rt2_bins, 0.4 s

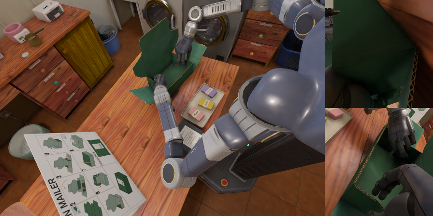R 517 -109 885, -8 2 -100, 1 100 2, 25, tips 15 27 125, 24 67 125, 7 67 125, -10 40 65, -21 39 59. L 567 114 859, 84 5 -54, -6 100 -1, 0, tips 14 -37 124, 24 -49 125, 6 -50 125, -10 -43 56, -22 -42 51. Base. Camera 121 453 1550, 39 -31 -87, -75 -65 -10

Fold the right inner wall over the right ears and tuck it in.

0 126 121 160 166 116 100 188 128 128 128 128 128 128 128 128 128 128 128 128 128 128 128 128 128 128 128 128 128 254 128 128 128 128 128 128 128 128 128 128 128 128 128 128 128 128 128 128
